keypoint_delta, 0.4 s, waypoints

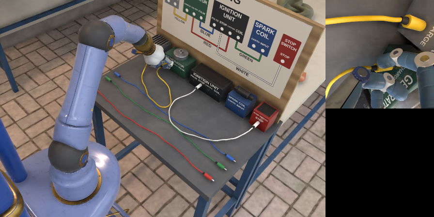R 52 886 1076, 43 83 34, 66 -55 51, 19, tips 0 29 102, 11 -2 130, -12 1 130. Base. Camera 910, 4 73 68, 100 -5 0

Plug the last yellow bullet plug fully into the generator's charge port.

R499500499511492507491508493t500500501i491503496m511501495 B500500500
